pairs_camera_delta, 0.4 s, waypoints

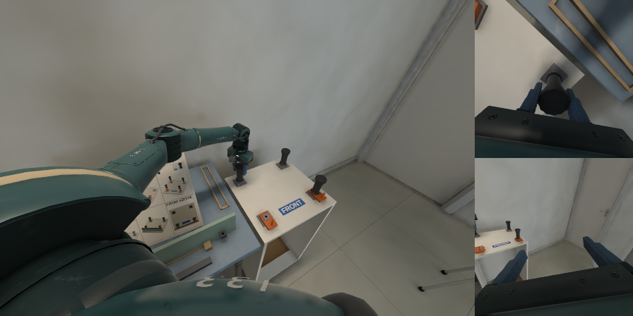R 474 293 62, 33 -50 80, 89 -13 -44, 110. L 12 59 766, 0 78 63, -82 -36 45, 46. Base. Head 33 39. Camera 1333, 0 -78 -63

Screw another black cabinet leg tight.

R: position x=+0 y=+0 z=+0 | L: position x=+1 y=+0 z=+0 rotation rx=+0.0 ry=+0.4 rz=-0.3 grip=+15
